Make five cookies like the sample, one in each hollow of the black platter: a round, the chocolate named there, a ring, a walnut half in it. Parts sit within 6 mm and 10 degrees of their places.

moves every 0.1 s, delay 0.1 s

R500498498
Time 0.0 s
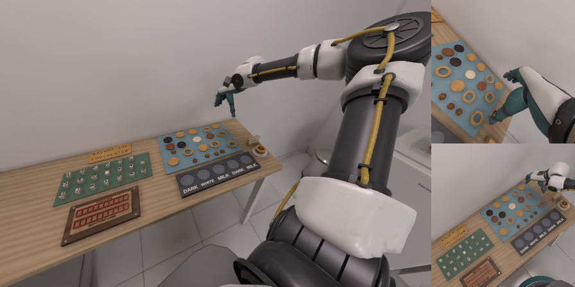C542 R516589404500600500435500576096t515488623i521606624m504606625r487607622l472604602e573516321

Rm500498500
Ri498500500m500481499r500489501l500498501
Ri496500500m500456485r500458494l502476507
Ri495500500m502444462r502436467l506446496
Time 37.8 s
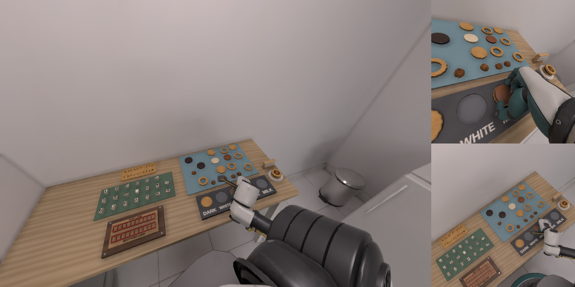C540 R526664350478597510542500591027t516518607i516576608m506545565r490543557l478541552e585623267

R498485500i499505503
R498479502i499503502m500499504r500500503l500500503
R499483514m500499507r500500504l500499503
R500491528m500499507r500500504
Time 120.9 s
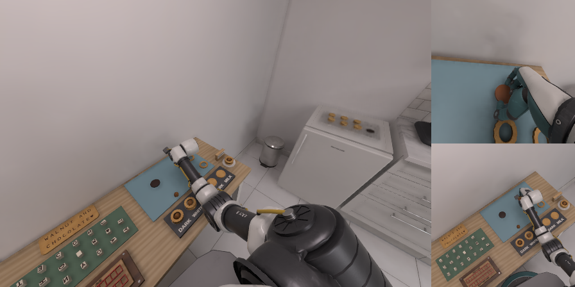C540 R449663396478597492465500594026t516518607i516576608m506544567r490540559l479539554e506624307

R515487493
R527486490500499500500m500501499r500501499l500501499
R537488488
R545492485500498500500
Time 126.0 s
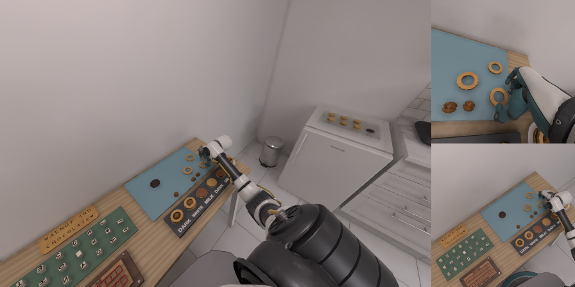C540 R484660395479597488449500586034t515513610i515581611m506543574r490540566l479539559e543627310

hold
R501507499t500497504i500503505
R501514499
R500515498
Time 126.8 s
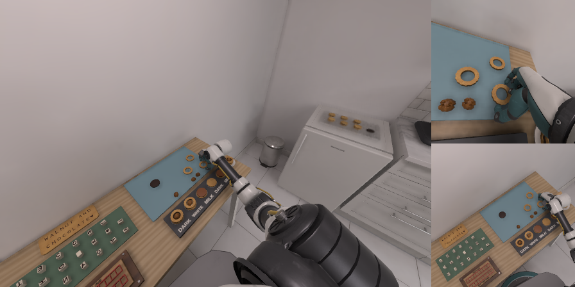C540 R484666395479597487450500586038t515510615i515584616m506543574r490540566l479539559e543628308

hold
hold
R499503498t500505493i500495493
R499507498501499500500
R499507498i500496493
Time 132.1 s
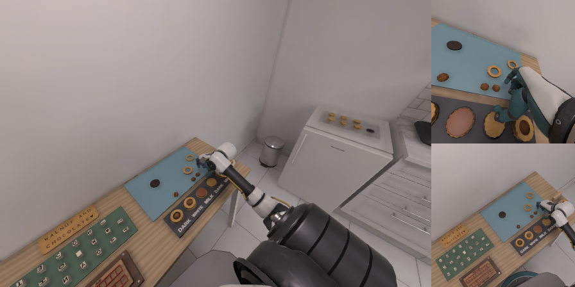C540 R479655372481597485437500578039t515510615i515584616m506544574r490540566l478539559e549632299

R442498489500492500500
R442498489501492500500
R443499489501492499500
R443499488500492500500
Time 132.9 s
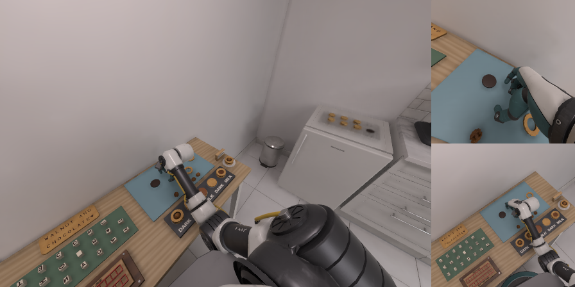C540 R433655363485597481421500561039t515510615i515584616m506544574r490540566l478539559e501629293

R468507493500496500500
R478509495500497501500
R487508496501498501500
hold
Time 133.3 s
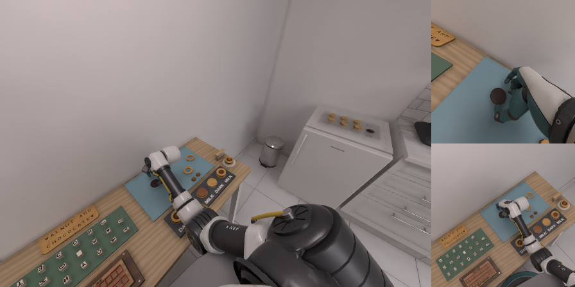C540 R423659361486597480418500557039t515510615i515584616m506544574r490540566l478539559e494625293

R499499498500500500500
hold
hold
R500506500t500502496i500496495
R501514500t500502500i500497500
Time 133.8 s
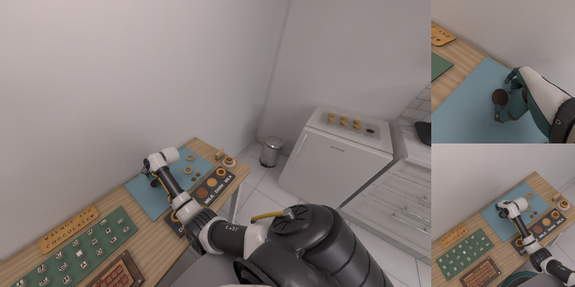C540 R423660361486597480418500557039t515510615i515584615m506544574r490540566l478539559e494625293

R501515500t500504500i500495500m500500497r500500498l501500498
R500510499t500501498i499500500m501500500r500500501l501500500
R500504499t500503499i500497498m500500499r500500499l500500499
Rt500502499i500498498m500500497r500501498l500501498
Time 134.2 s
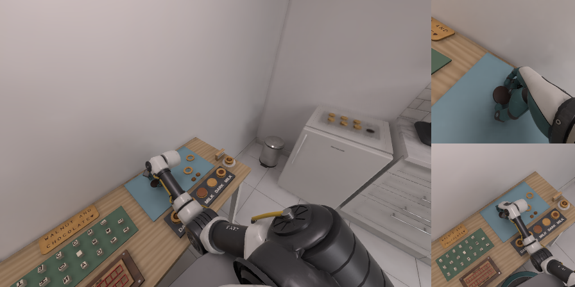C540 R423666361486597480418500557033t515513613i515580614m507544573r490540565l479539559e495626293

Rt500499497i500501497m500500501r500500501l500500501
Rt500500499i500501500r500500501
Rt500502499i500499500m500500499r500500499l500500499
R499500498t501503496i501496497m500500501r500500501l500500501
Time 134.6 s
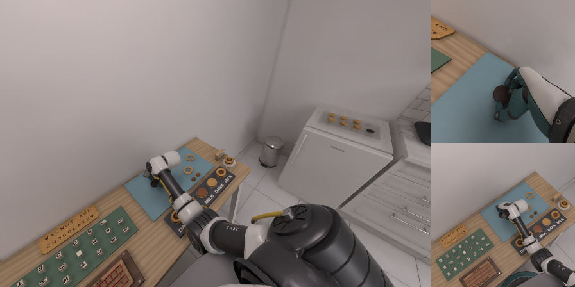C540 R423666361486597480418500557033t515514611i515580612m507544574r490540566l479539559e495626293

R499503498500499500500i501497495r500500501
R499504497t501502496
R500502498t501503499i501497499
Rt501505499i501495500
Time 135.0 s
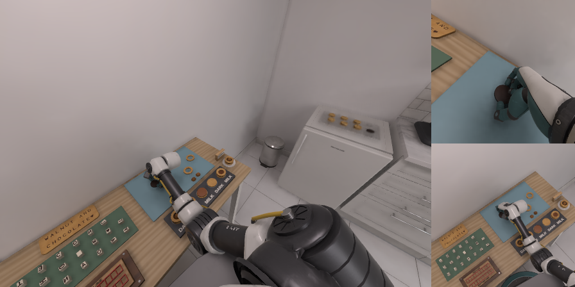C540 R423667361486597480417500556027t516518607i516576607m506543574r490540566l478539560e495626293

Rt500501500i500499500
Rt500503499i500497499m500500499r500500499l501500499
R500497499t500504499m500500497r500500497l501500497
R500492499t500505499i501496499
R500486499m500500497r500500497
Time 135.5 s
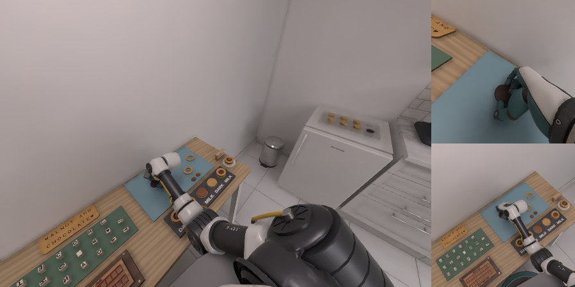C540 R423667361486597480417500556027t516518607i516576608m507544572r490540564l479539558e495626293

R499486499m500500497r500500497l500500498
Rm500500497l500500498
R500496499m500500497r500500497l500500498
Rm500500497r500500497l501501498
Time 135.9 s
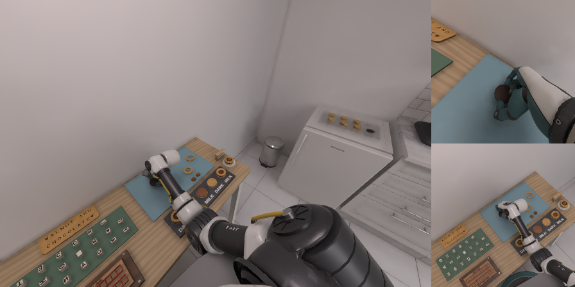C540 R423663361486597480417500556027t516518607i517576608m507544569r490540562l479539556e494626293

R500498499
R501497499m500500497r500501498l500501498
R506490498
R513483498
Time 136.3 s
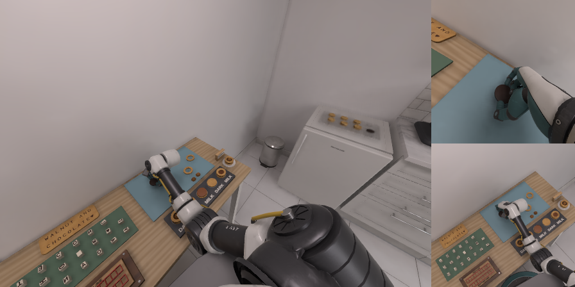C540 R423663361486597480417500556027t516518607i517576608m507544566r490540559l479540553e494626293

R525479499m500501500r499501499l500501499
R536480499
R547487500
R554494499500500500500
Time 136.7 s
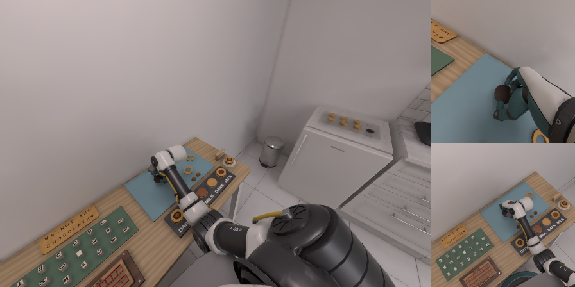C540 R435656361486597480417500557027t516518607i517576608m507544565r490542557l478541552e505631293

R557498499
R557498499
R558499499
R557499499
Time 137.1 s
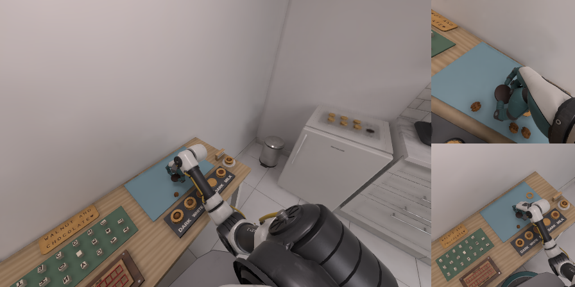C540 R455655361486597481418499557027t516518607i517576608m507545565r490542557l478542552e522635295

R557499500
R555498500
R551499499
R546500498
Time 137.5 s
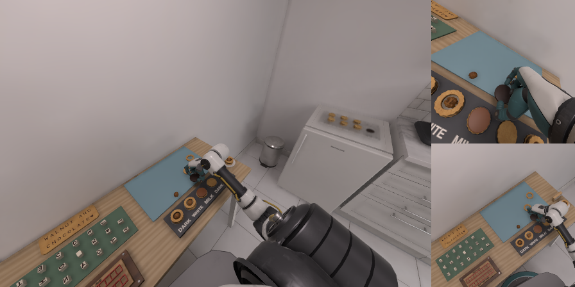C540 R478655362486597481418500557027t516518607i517576608m507545565r490542557l478542552e553631299

R537505499
R529511500
R518517500
R508518500
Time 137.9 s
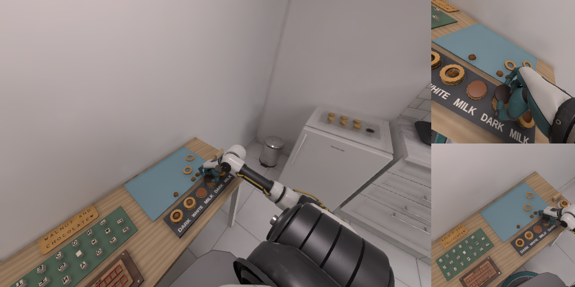C540 R495659362486597480417500556027t516518607i517576608m507545565r490542557l478542552e579617301

R502515499
R499509499
R499504500
hold
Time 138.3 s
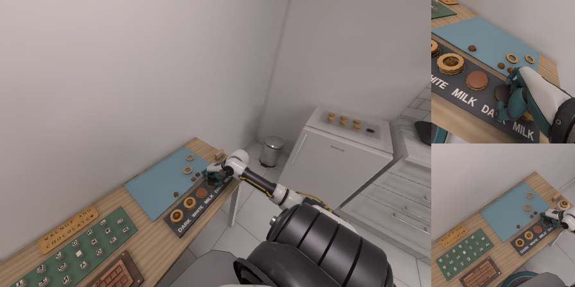C540 R497664362486597480418500557027t516518607i517576608m507545565r490542557l478542552e578619299

hold
R499499499
hold
Rt500502499i500498499
R499497499t501500500i500499500
R499496499t499498501i500502500
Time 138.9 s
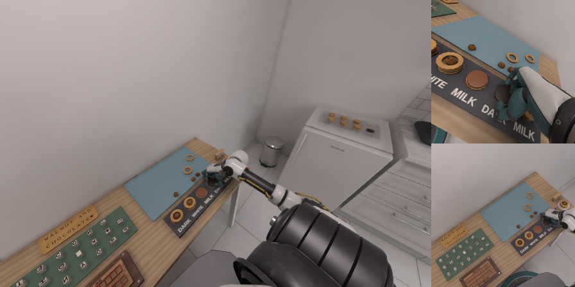C540 R497665362486597480418500557027t516518607i517576608m507545565r490542557l478542552e577619299

R500494499t499495503i499504503
R500489499i499505503
R499480500i499503502m500499504r500498503l500499503
R495478505500501500500m500499507r501497504
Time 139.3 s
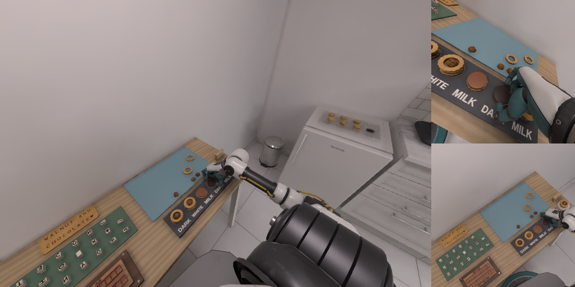C540 R497662362486597480418500557034t516514610i516580611m507545565r490542557l478542552e579618300

R488481515500502500500m500499507r500499506l501498505
R480489526500503500500m500500505r500500504l501499504
R473494535500504500500m500500503r500501503l501499504
R469497540500505500500r500500502l500500502
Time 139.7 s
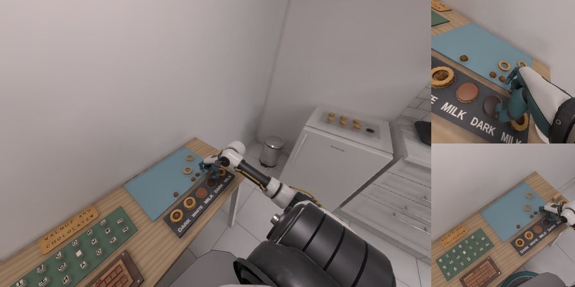C540 R490655371485597481420500560034t516513610i516580611m507543573r490540564l479539558e566622306

R468498541500505499500r500500502
R467498542501505499500l500500501
R468498542501504500500r500501501
R469499541501504500500
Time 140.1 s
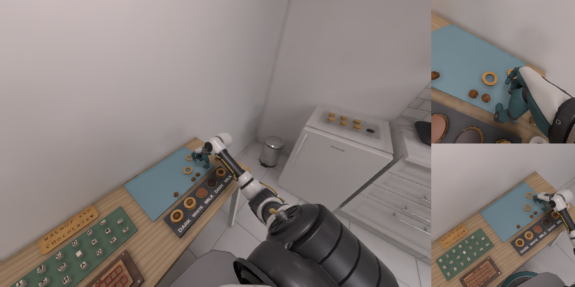C540 R477655388484597481424500565034t516513610i516580611m507543574r490540566l478539560e540624314

R470498540501505500500
R473500535501505499500
R478505530501504499500
R484509522501503500500
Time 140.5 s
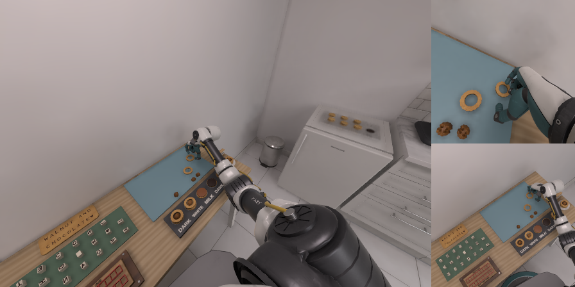C540 R465656403484597481427501569034t516513610i516580611m507543574r490540566l478539560e521615322

R490509515
R495507508502502500500
hold
hold
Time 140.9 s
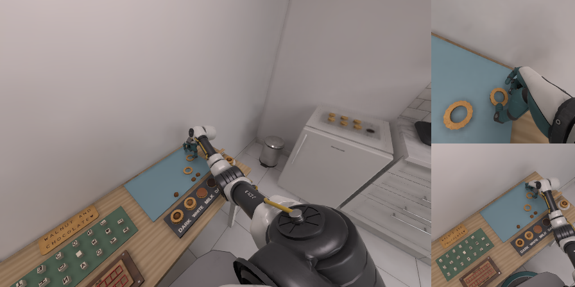C540 R462660408483597483429500570034t516513610i516580611m507543574r490540566l478539560e515611325

hold
hold
R501507499t499498504i499503506
R501515499500499500500t499497505i499503505
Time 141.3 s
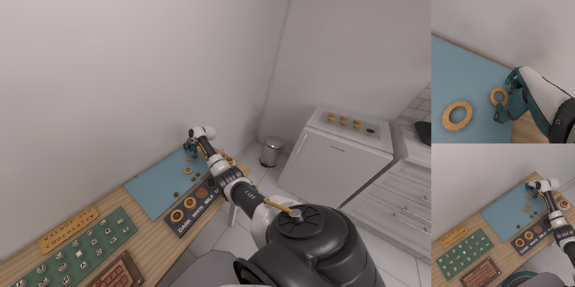C540 R463661408483597483429500571035t515513611i515581612m507543574r490540566l478539560e515611325

R500516499
R500510499500500500500
hold
hold
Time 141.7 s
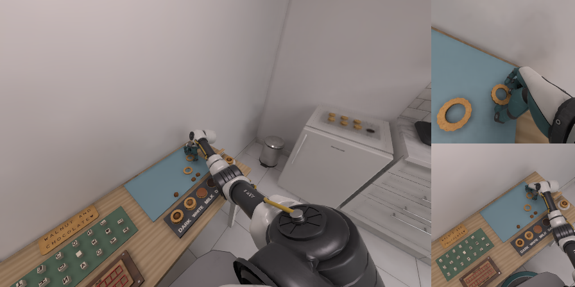C540 R463666408483597483429500570038t515510615i515583616m507543574r490540566l478539560e514610325

Rt500499500
hold
hold
R500504497t501505493i501495493
R499508497
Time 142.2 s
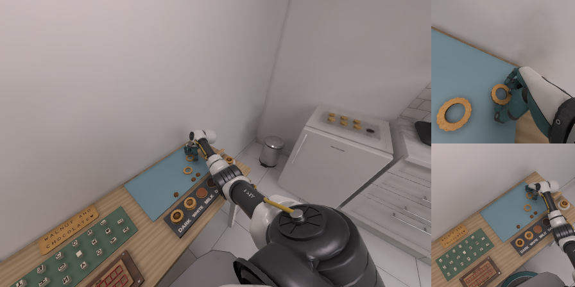C540 R463666408483597483429500570038t515510614i515583615m507543574r490540566l478539560e514610325

R499508497i501496493
Rt499500502i500500501
Rt499501503i500497502m500500499r500500498l501500498
R500500498m500500497r500500497
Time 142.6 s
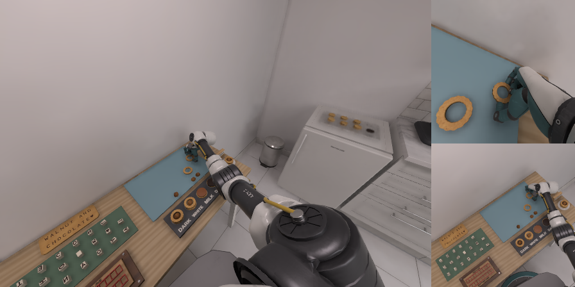C540 R462668408483597483429500570032t516515608i515580609m507543574r490540566l478539560e513609326

R501500497t499503500i500495498l501500497
R501498497i501496498m500500497r500500497
R501492498m500500497r500500497l500500498
R500487498
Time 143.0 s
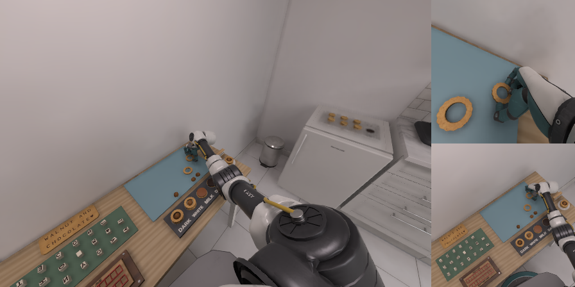C540 R463667408483597483429500570031t516514609i516578609m507543570r490540562l479539557e514610325

R500487498m500500497r500501497l500500498
hold
hold
Rt501504499m500501498r500501499l500501499
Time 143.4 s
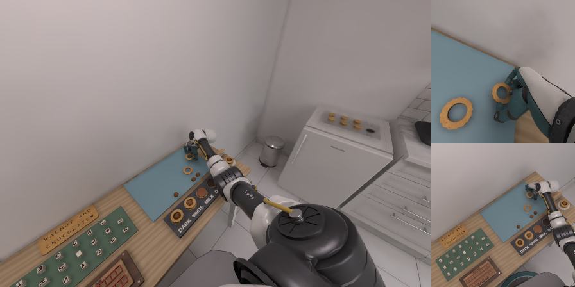C540 R463664408483597483429500570031t515514609i516578609m507543567r490541559l479540555e515611325

hold
R501493497
R504486493500499500500
R510479487
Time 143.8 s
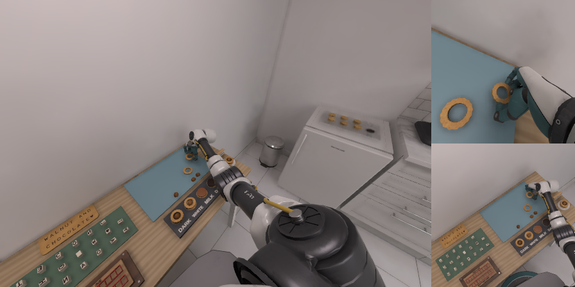C540 R463663407483597483429500570032t516515609i516579609m507544566r490542559l478540554e516612324

R516475479500499500500
R523479470500498500500
R528489462
R531496457499498500500
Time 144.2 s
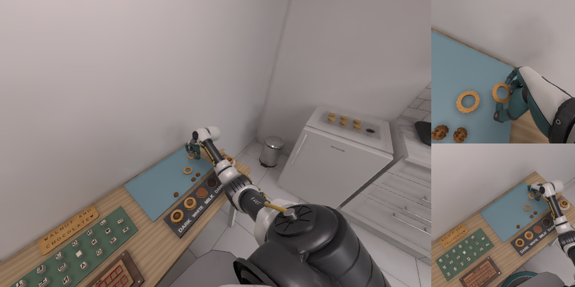C540 R470655398484597483427500569032t516515609i516579609m507544565r490542559l478540554e531622317

R533499455499498500500
R533499456499497501500
R532499457499497501500
R530499459
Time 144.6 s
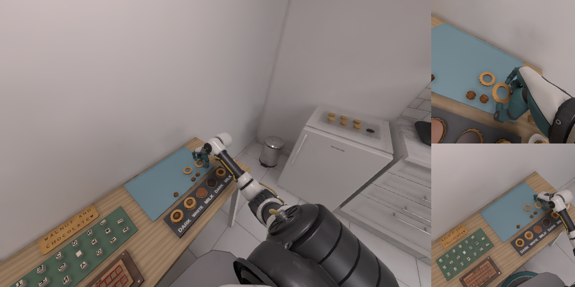C540 R484655381484597482425500567032t516515609i516579609m507544565r490542559l478540554e556625308

R527499463499498500500
R523502469
R518507474499498500500
R513512481
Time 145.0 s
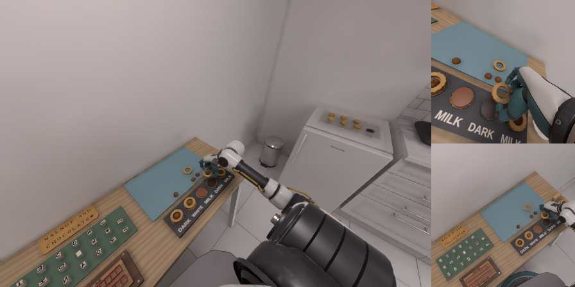C540 R494656367484597482424500565032t516515609i516579609m507544565r490542559l478540554e577617302

R507515489500499500500
R503514495
R500511498
R500506499
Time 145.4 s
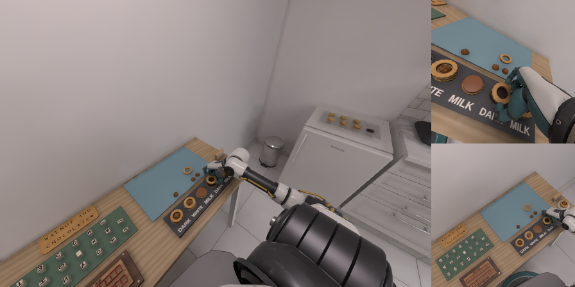C540 R497661363484597481423500564032t516515609i516579609m507544565r490542559l478540554e579618299

R499502500
hold
hold
hold
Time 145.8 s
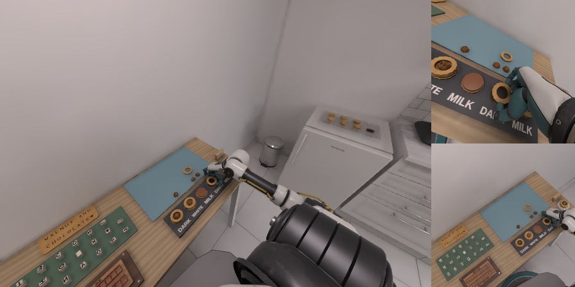C540 R497663363484597481423500564032t516515609i516579609m507544565r490542559l478540554e579618299

R499498499t501502500i500499500
R499497499t500501500i500499500
R499495499t500498503i500502504
R499492499t499496505i500504506
R499484499t499497505i500503505
R497478500i500502503m500499503r500500502l500500502
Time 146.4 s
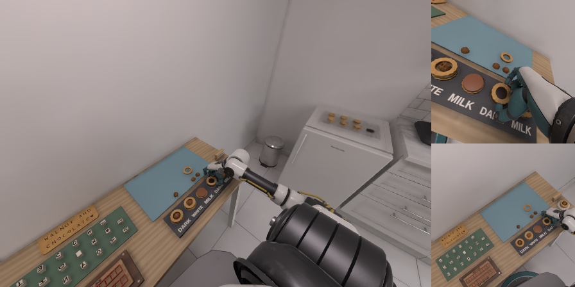C540 R497661363484597481423500564036t516512613i516582614m507544565r490542559l478540554e581616300

R487482504t500499502m500499505r500499504
R475490508m500500506r500499505
R464496512t500499500m500500505r500499505l500500502
R458498513i499501500m500500504r500499503
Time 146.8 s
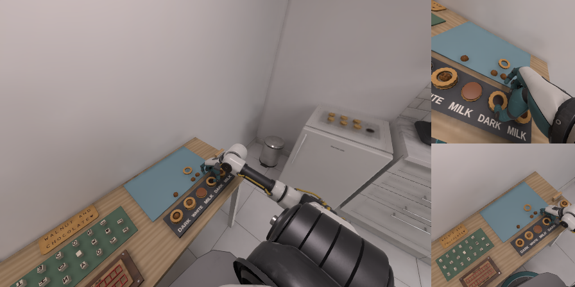C540 R491655365484597481423500564038t516510615i516583616m507544571r490541563l478540556e568623302

R460503512l500500502
R467507509500499499500r500500501l501499503
R477510506
R486509504l500499501
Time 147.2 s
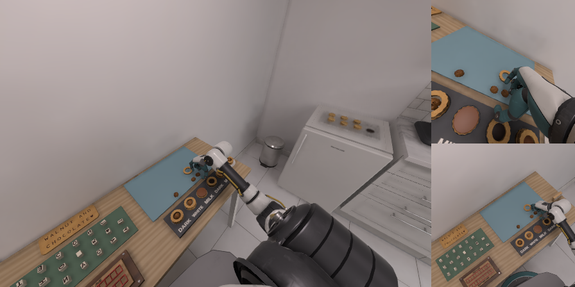C540 R478657369485597481423501563039t515510615i515584616m507543574r490540565l478540558e550631302

R493505501
hold
hold
hold
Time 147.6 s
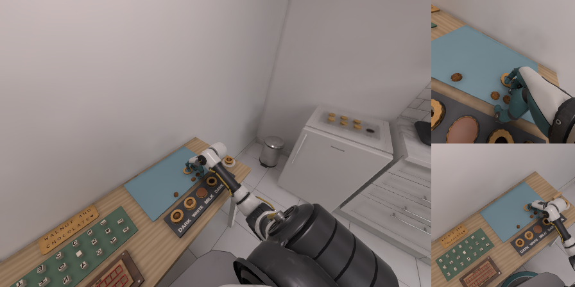C540 R474659371485597481422501563039t515510615i515584616m507543574r490540566l478539559e543632301

R496508494t501510492i502488492
R493516490501501501500t501512492
R494519491t501510493i502490493
R497515496t500499500i500502499l501500500
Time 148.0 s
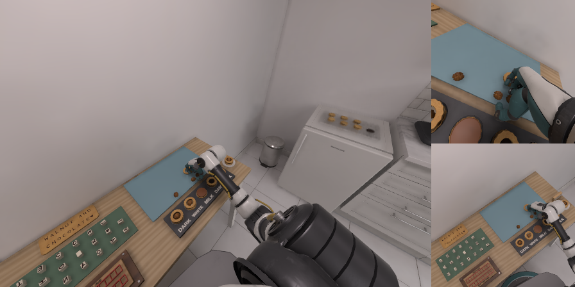C540 R472664368484597481423500564024t516520608i517573609m507543574r490540566l478539559e541634297

R499509499t500503498i500498498m500500497r500500497l501500498
Rt500498499i500499499m499500500r499500500l501500500
Rt500501498i501495499m500500499r500500499l500500499
Rt501501500i500499501m500500502r500500502l500500502
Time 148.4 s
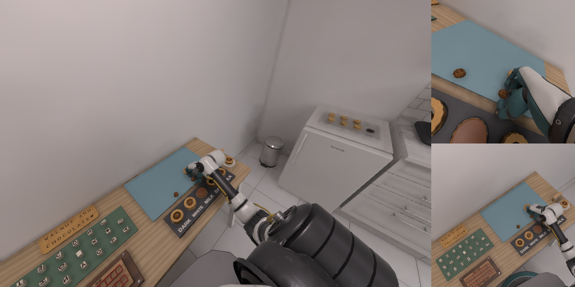C540 R472668368484597482423500564022t516521606i517572607m506543573r490540565l479539558e541635296

Rt500503500i500499500m500500501r500500501l500500501
Rt500504500i500496500
Rt500504500
Rt501504500i501496500
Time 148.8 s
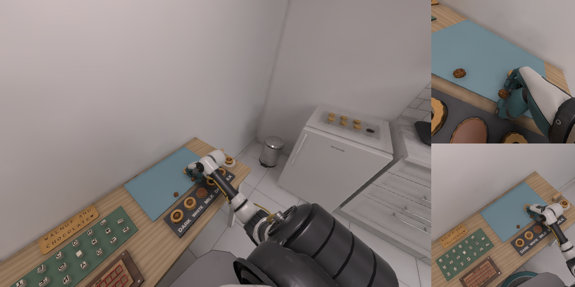C540 R472668368484597482423500564017t516524606i517568607m506543574r490540566l479539559e541635296

Rt501503500i501496500
Rt501503500i501496500
Ri500496500
Rt500503500i500496500
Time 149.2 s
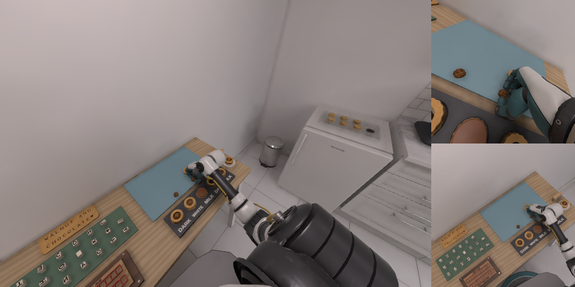C540 R472668368484597482423499564011t518528606i518564607m506543574r490540566l479539559e541635296

Rt500503500i500496500
Rt500504500i500496500
Rt500500499i500499500
Rt500502498i500497498m500500498r500500498l500500499
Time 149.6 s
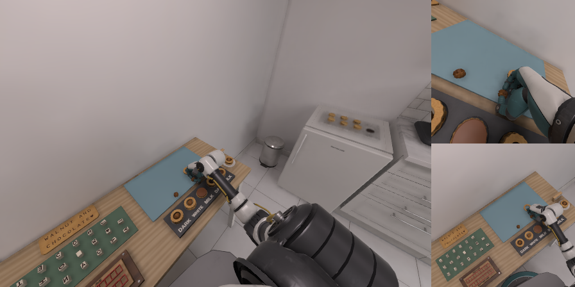C540 R472667368484597482423499564008t518530607i518561608m506543574r490540566l479539559e541635296

Rt500503498i501497498m500500497r500500497l500500497
R500498499t500504499i501496498m500500497l501500497
R500496499i501495498m500500497r500500497
R499492499500500499500m500500497r500500497l501501498
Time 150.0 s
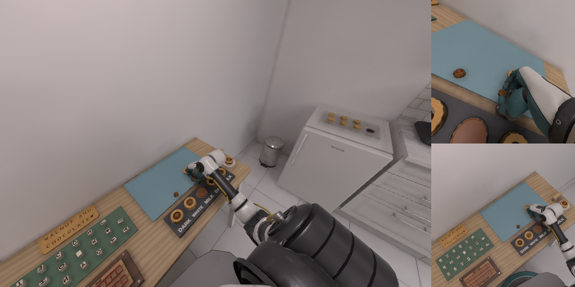C540 R472667368484597482423500564007t518530607i518562608m506543571r490540563l479539557e541635296

R499487499m500500497l500500498
R499487499m500500497r500500497l500500498
R500492499m500500497l500500498
hold
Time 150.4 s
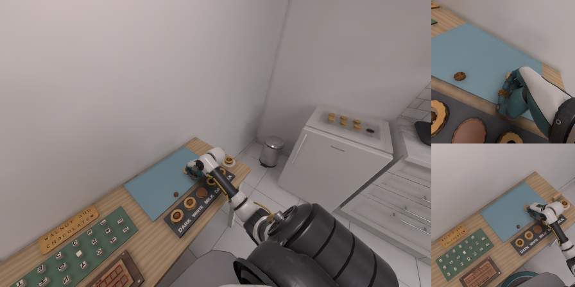C540 R472664368485597482423500564007t518530607i518561608m506543567r490540560l479539554e541634297

Rm500501498r500501498l500501499
hold
R500497499
R505490500r500502499l500501499
R512483502
